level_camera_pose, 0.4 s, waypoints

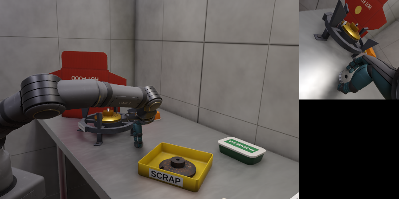R -31 366 832, 0 100 0, -21 0 98, 44, tips 13 10 105, 18 67 106, 3 65 106. Base. Camera 386, 1 24 97, 100 -3 0
R492591458500600500479500598044t500500500i500500500m500500500 B500500500

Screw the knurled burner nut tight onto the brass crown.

R492593458500600500478500598030t500506500i500491500m500490500
